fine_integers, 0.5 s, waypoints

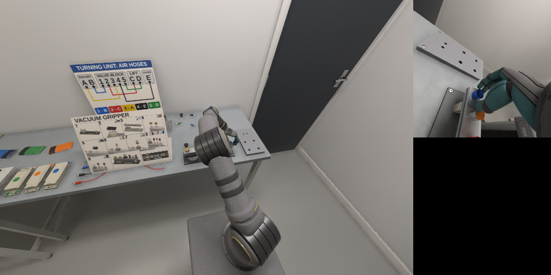R 501 -98 934, -3 -2 -100, -41 -91 3, 29, tips 13 19 104, 18 60 106, 3 61 106. Base. Camera 19 142 1518, 68 -15 -72, -21 -98 0
50084,-9760,93430,30433,-6553,-336,2903,1298,1905,10422,1817,6044,10559,328,6091,10558,0,0,0

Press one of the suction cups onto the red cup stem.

49736,-9728,99204,30884,-3705,-277,3557,1298,1499,10522,1817,6342,10559,328,6388,10560,-2,-1,0
